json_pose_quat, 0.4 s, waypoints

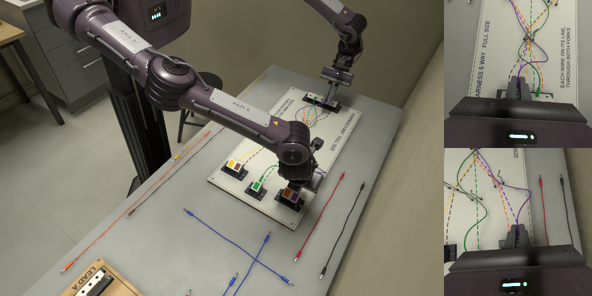R 638 -30 70, 4 50 -87, 100 -2 3, 6. L 551 380 70, 0 -50 -87, -100 1 0, 6. Base. Camera 735 -578 772, -39 55 -74, 82 57 -1
{"right": {"position": [0.638, -0.030, 0.070], "rotation": [0.169, -0.687, -0.679, -0.197], "gripper": 0.006}, "left": {"position": [0.551, 0.380, 0.070], "rotation": [0.183, 0.681, -0.685, 0.181], "gripper": 0.006}, "base": [0.000, 0.000, 0.000]}

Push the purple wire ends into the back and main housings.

{"right": {"position": [0.636, -0.030, 0.070], "gripper": 0.001}, "left": {"position": [0.551, 0.381, 0.071], "rotation": [0.181, 0.685, -0.684, 0.177], "gripper": 0.000}}
